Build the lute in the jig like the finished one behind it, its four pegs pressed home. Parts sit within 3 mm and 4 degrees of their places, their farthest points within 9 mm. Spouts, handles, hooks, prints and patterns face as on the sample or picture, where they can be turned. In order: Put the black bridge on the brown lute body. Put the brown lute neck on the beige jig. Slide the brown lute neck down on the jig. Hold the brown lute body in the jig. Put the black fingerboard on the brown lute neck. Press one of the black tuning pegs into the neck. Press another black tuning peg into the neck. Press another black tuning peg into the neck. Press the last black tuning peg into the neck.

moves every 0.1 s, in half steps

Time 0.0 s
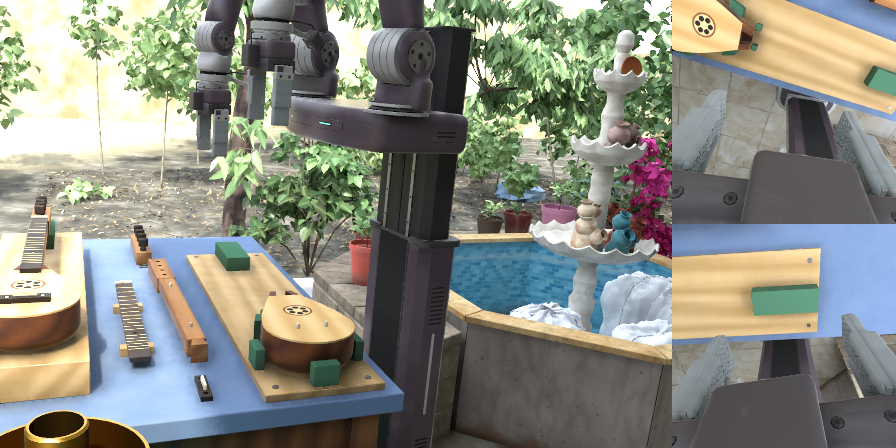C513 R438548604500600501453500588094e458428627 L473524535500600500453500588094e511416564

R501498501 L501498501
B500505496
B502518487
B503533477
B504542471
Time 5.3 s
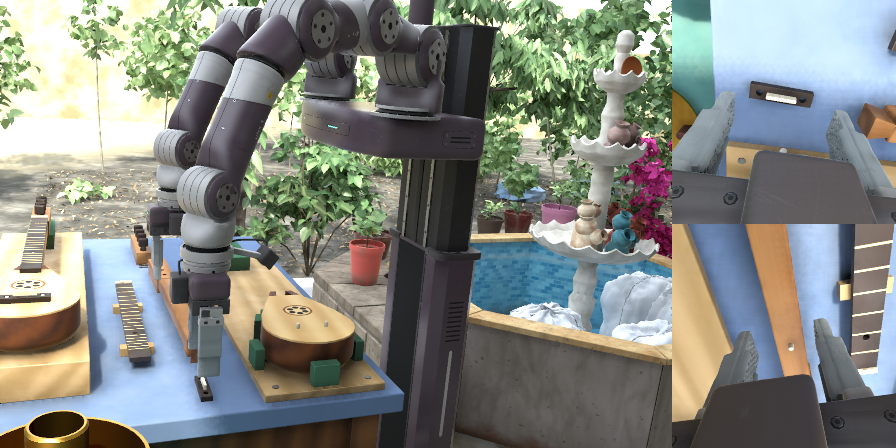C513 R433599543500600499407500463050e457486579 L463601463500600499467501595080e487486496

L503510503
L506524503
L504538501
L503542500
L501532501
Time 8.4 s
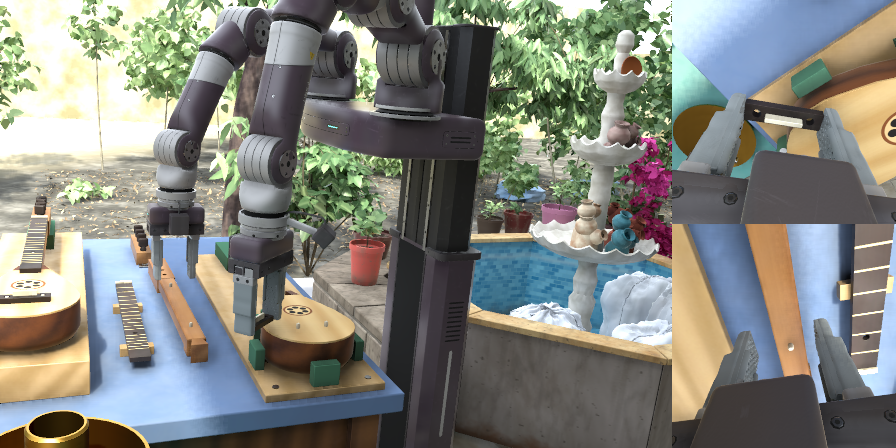C513 R433599543500600499407500463050e457486579 L481590472500600499546501589063e495468496

L528490520500536500500
L529490518500538500500
L528490517500538500500
L529490518500536500500
L532490521500536500500
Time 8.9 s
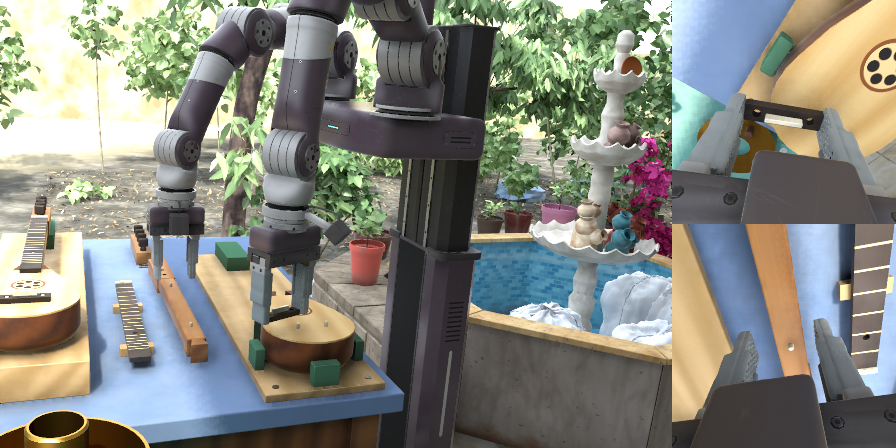C513 R433599543500600499407500463050e457486580 L488588477499600499573501568063e499464496

L534488523500538500500
L536490522500538500500
L538496524500534500500
L535504524500528497500
L523512516500520497500
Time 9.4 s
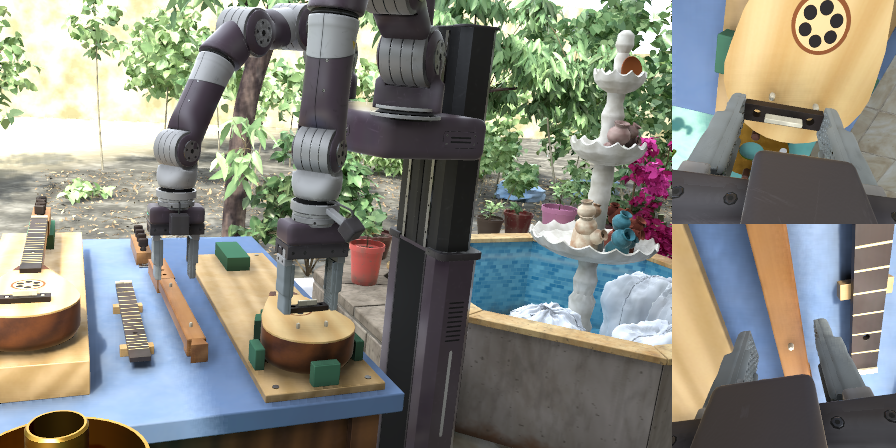C513 R433599543500600499407500463050e457486580 L497587482500600500591500541063e504461496

L512518508500514500500
L504512504
hold
hold
hold
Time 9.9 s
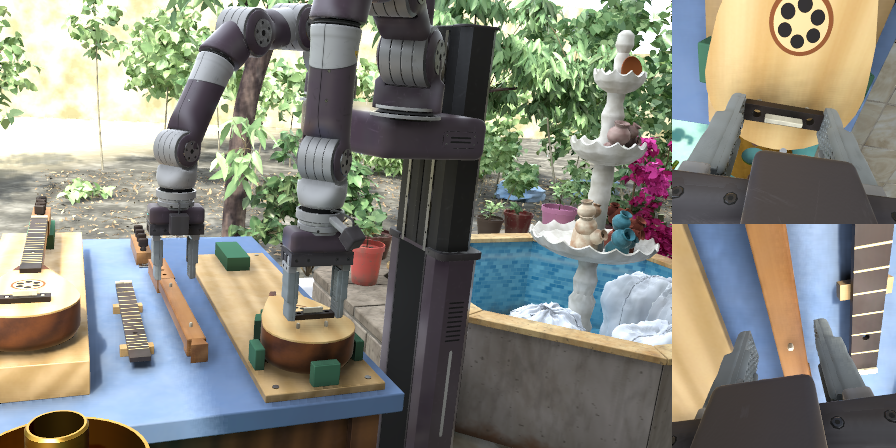C513 R433599543500600499407500463050e457486579 L499590483500600500593500536063e504463495

L501500501
hold
L503502500
L503506500
L501508501
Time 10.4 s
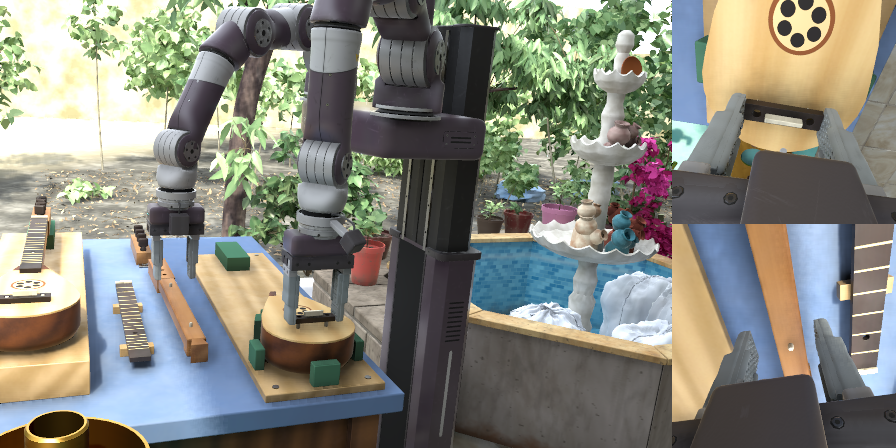C513 R433599543500600499407500463050e457486580 L499591483500600500593500536063e504465494

L500506503
R500498503 L500506503
L500508503
L501506501
hold
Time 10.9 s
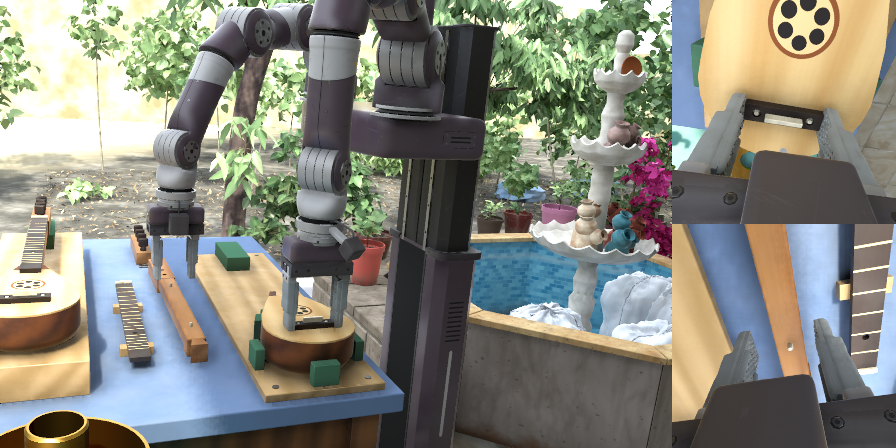C513 R433599543500600499407500463050e457486580 L499594482500600500593500536063e504467494

hold
L502498504
hold
R500502503
R500512503
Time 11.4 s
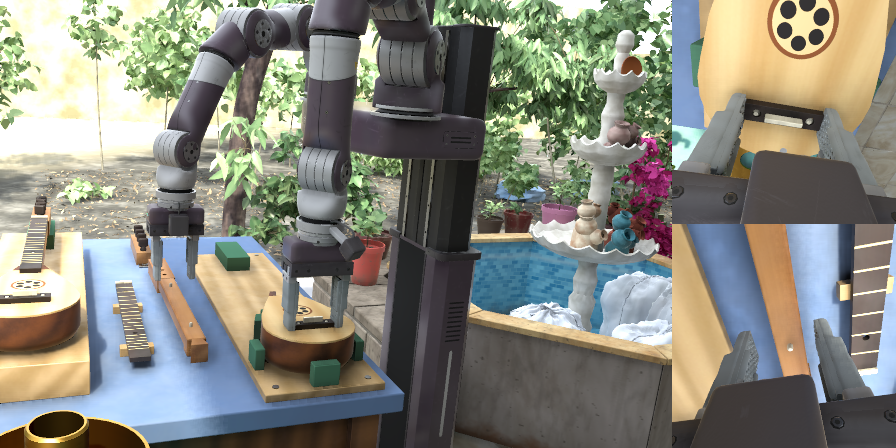C513 R433599543500600499407500463050e457486580 L499594483500600500593500536063e504467494

R500526503
R499540504
R499544501
R500540503
R500530503
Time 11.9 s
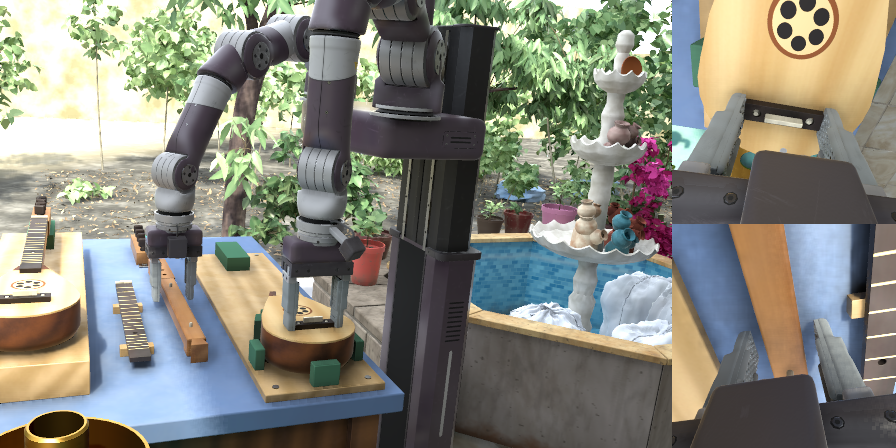C513 R433610543500600500407500463050e456496579 L499594483500600500593500536063e504467494

R500516503501500501500
R501504501
hold
hold
R502498504499500499460 L500498503500500500512
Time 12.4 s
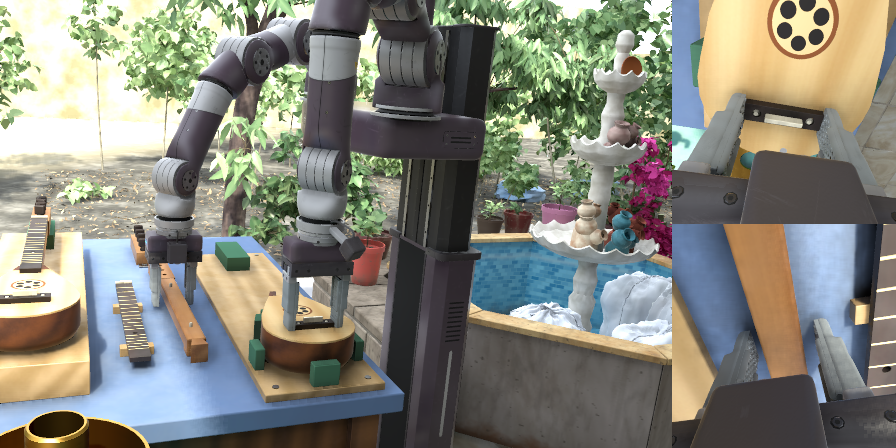C513 R433611543500600500407500463050e457499579 L499594483500600500593500536064e504467494

R502498504499500499460
R500498503499500501460
R501498501499500501490
R501496501500500500490 L501496501
R501486501500500500490 L501484501
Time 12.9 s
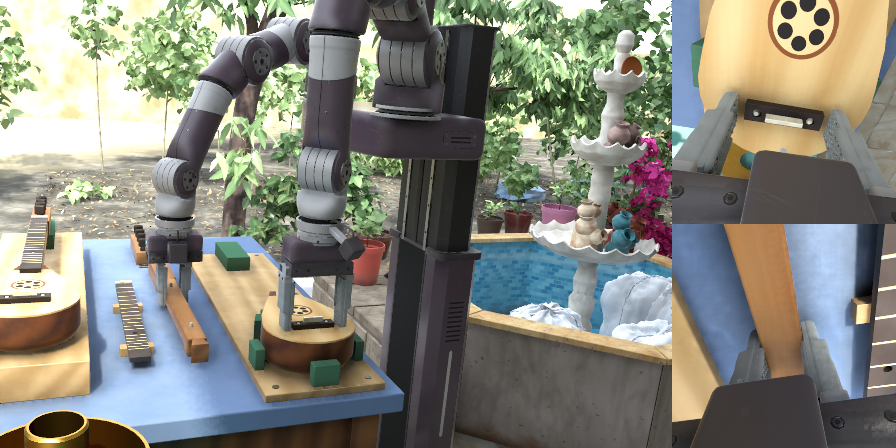C513 R433611543500600500407500463029e457499580 L499593483500600500593500536075e504467494

R500472503 L501470501
R500452503 L503454503
R502438504 L502444504
R505440507 L499448510
R508450510 L496458516
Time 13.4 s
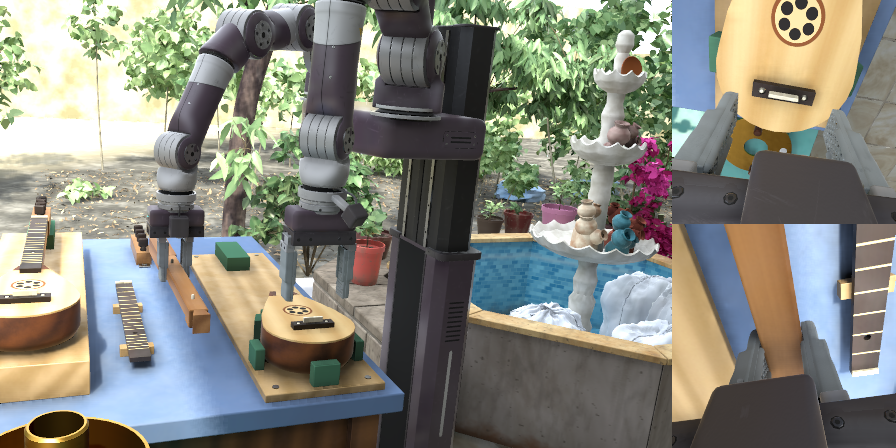C513 R433599544499600500407499463029e457487580 L499581483500600500593500536075e505456498

R513458515 L491468524
R519462520 L487474535500500500460
R524468527 L484478547500500500460
R527474533501502499500 L481482556500500500460
R533480538 L476488568500500500461
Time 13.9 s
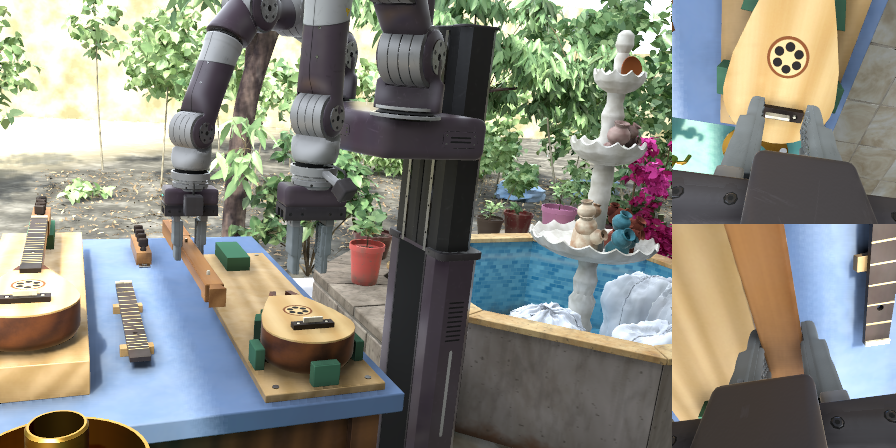C513 R438591549500600500407500463029e459474581 L495576493500600499593500536033e502449505

R537484542 L471492576
R542488549 L467494586
R549494556500502500500 L466498594
R560498565 L467502586
R567498575 L474506573
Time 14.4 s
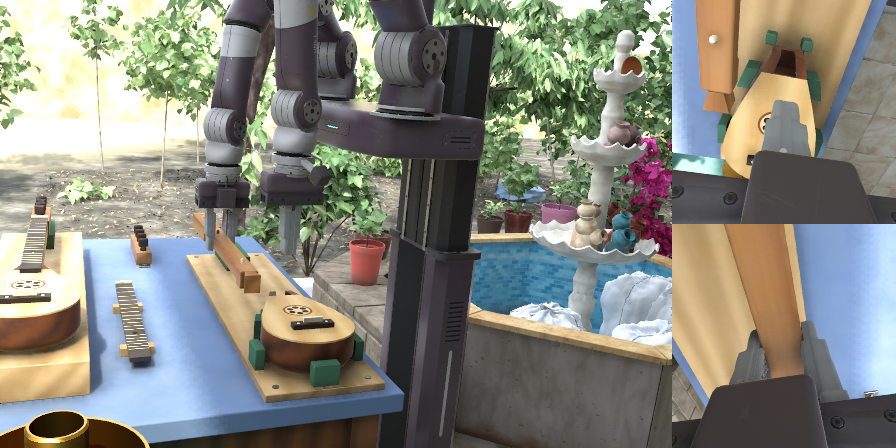C513 R453589564500600499406499465029e464465583 L486576517500600499593500536000e489448519

R564500572 L481514553
R557504563 L486522539
R537510542503502500500 L492524520
R521512525 L498522509
R508508510500500500500 L500514503
